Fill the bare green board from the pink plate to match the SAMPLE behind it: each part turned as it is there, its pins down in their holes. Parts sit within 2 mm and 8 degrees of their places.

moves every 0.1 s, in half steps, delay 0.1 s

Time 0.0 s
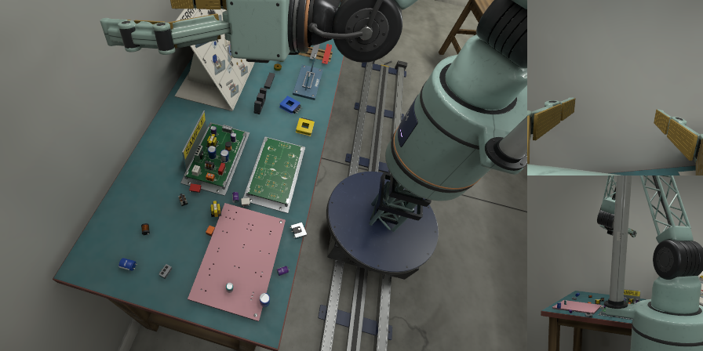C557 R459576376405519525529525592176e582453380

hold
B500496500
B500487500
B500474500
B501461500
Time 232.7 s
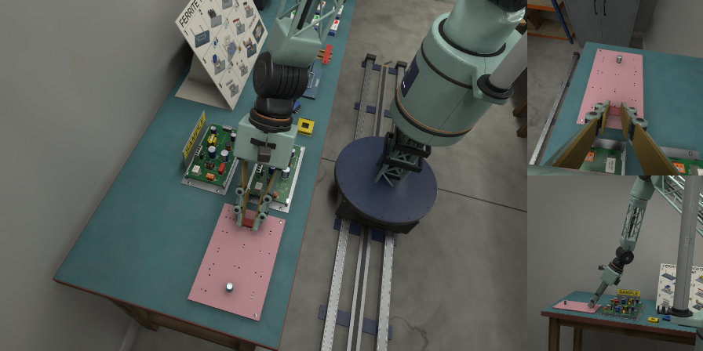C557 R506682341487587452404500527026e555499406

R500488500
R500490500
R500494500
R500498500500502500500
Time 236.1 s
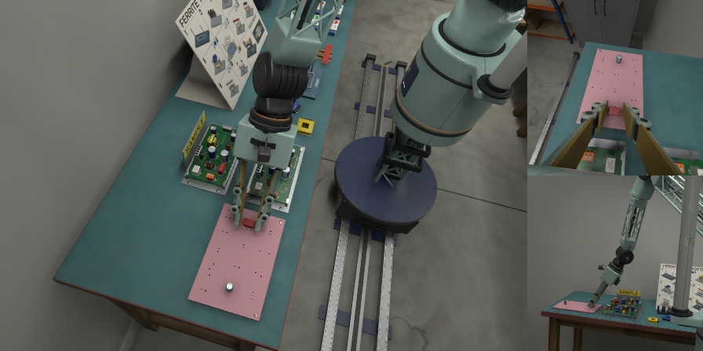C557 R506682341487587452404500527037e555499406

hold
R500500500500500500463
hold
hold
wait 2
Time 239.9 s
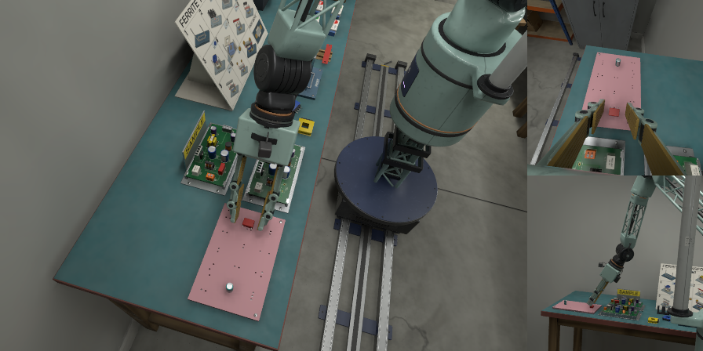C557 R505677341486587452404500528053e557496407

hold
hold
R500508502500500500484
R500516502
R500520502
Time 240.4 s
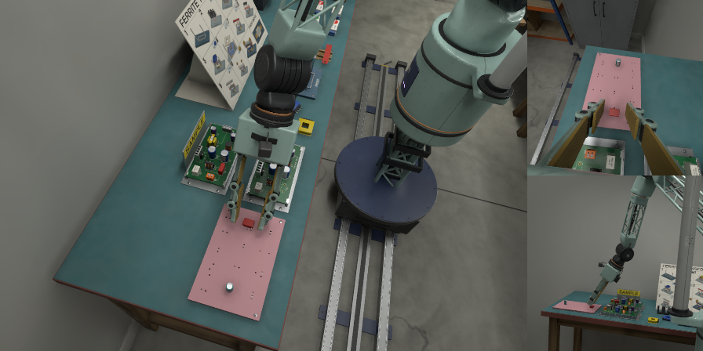C557 R506678341486587452404500528053e557496407

R500516500
R500512500
R500510500
hold
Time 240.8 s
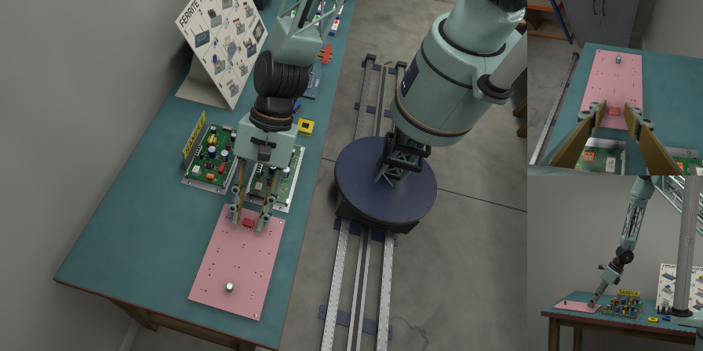C557 R505681341486587452404500528039e556499406

hold
hold
R500500500500500500463
hold
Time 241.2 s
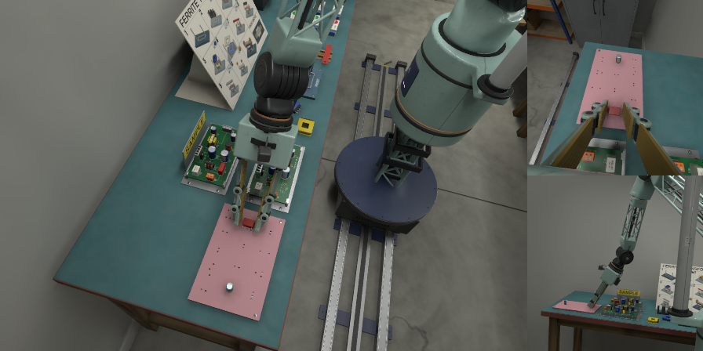C557 R505682341486587452404500528034e555499406

hold
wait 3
R500496500
R500492500
R500488500
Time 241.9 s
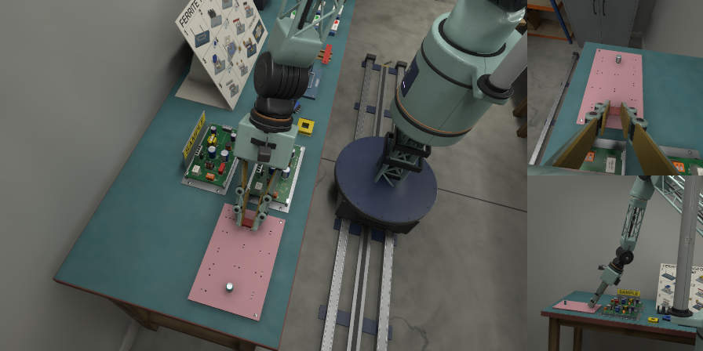C557 R505681341486587452404500528026e555499406

R500490500
R500494500
hold
R500504500
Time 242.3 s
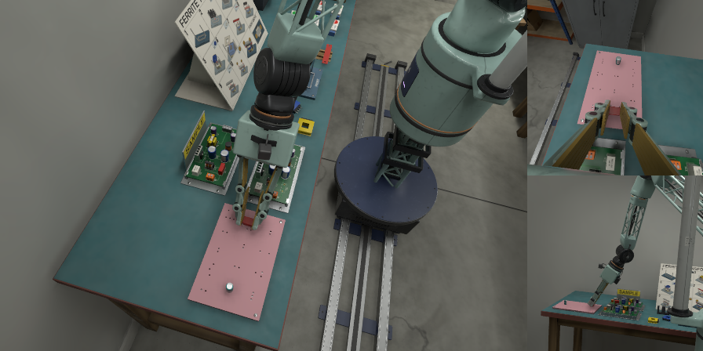C557 R505679341486587452404500528026e556498406

R500510500
R500512500
R500510500
hold
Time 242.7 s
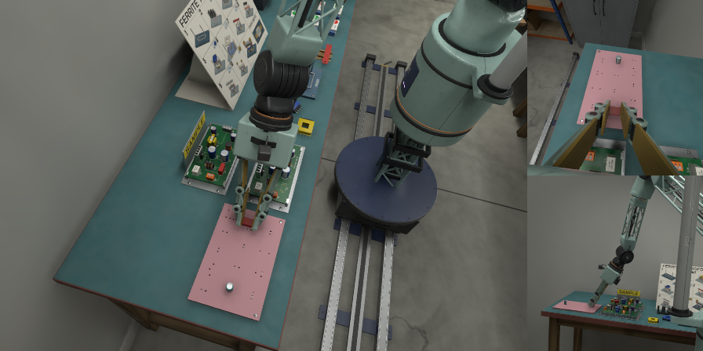C557 R505681341486587452404500528026e556499406

hold
hold
R500500500500500500510
hold
hold
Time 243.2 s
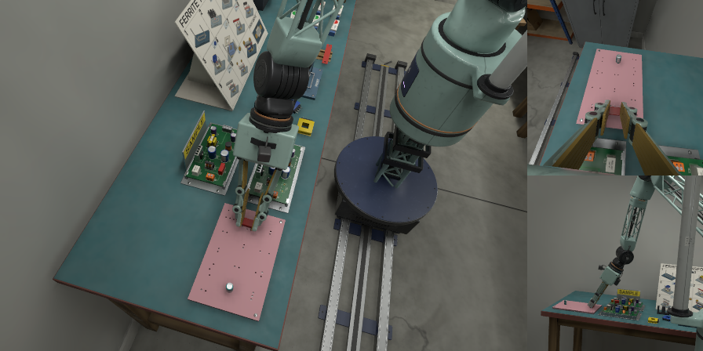C557 R505682341486587452404500528026e555499406

hold
hold
hold
R500494500500500500517
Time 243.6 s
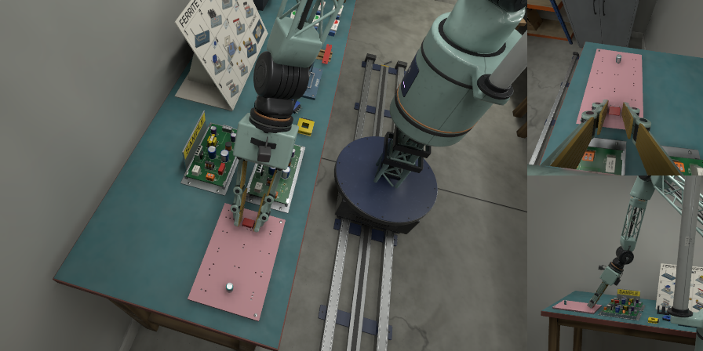C557 R505682342486587452404500528036e555499406

R500486500
R500480500
R500482500
R500488498
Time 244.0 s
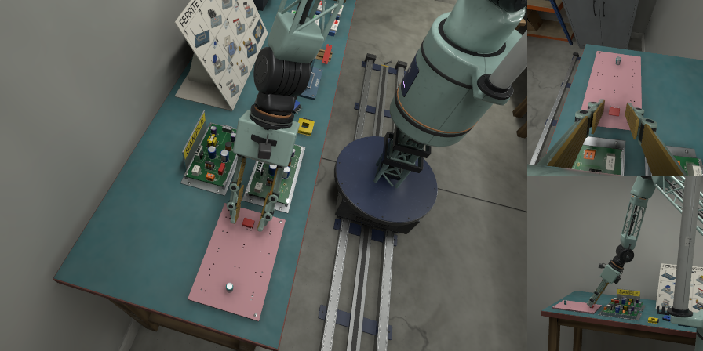C557 R505679342486587452404500528053e556497406

R500490498
hold
hold
hold
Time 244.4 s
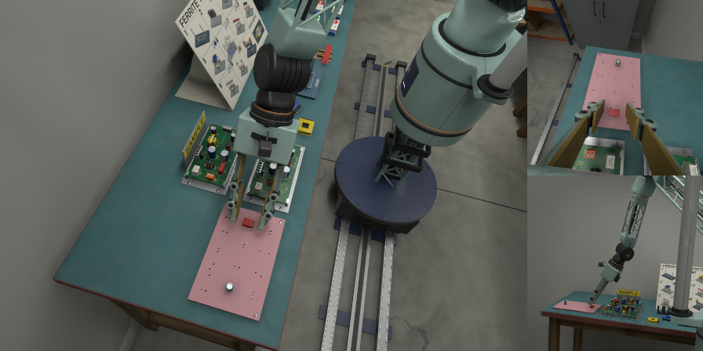C557 R505677341486587452404500528053e558496407

R500508500500500500484
R500516502
R500520500
R500516500
R500512500
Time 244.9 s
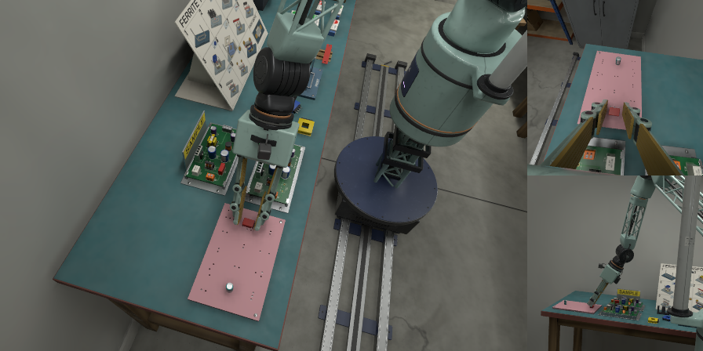C557 R505680341486587452404500528037e556498406

R500510500
R500506500
hold
hold
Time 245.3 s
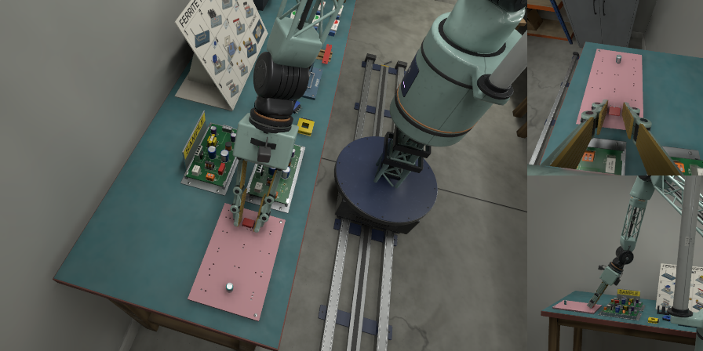C557 R505682341486587452404500528037e555499406

R500500500500500500463
hold
hold
hold
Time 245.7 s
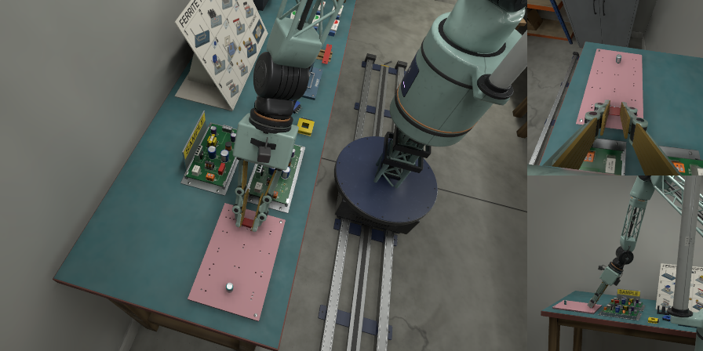C557 R505682341486587452404500528026e555499406

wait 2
R500496500
R500490500
R500488500
R500490500
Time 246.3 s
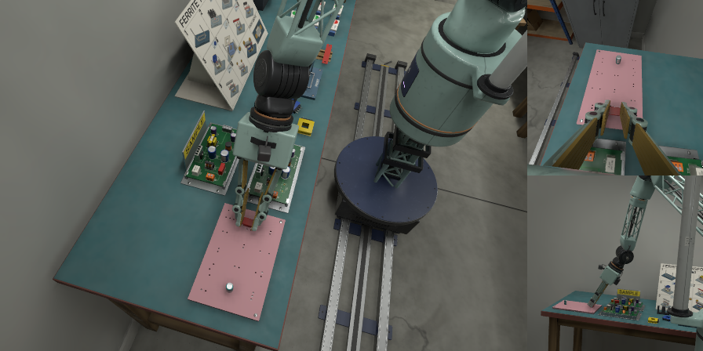C557 R505680341486587452404500528026e556499406

R500494500
R500498500
R500506500
R500512498
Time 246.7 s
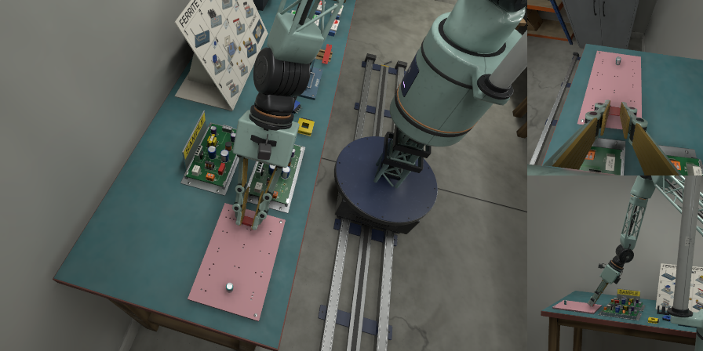C557 R505679341486587452404500528026e556498406

R500512500
R500508500
hold
hold
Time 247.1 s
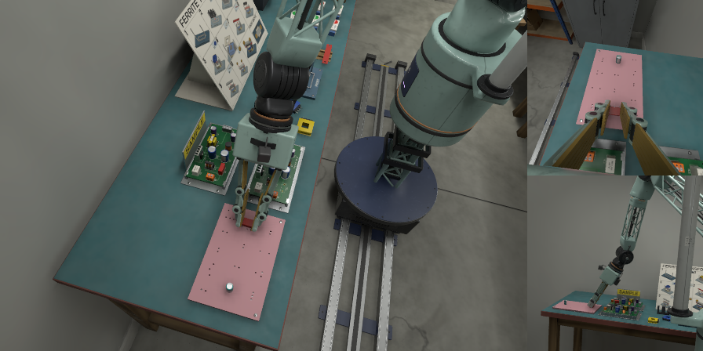C557 R505682341486587452404500528026e555499406

hold
R500500500500500500510
hold
hold
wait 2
